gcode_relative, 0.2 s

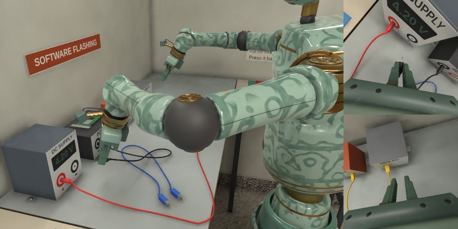R 611 -359 127, 49 1 -87, 0 -100 -1, 20. L 603 271 77, 33 5 -94, 42 -90 10, 11. Base. Camera 244 851 511, 24 -88 -42, -97 -26 0

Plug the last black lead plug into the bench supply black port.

T2 G91 G1 X10.5 Y6.6 Z-4.9 A2.6 B-1.9 C-7.6 S0.0
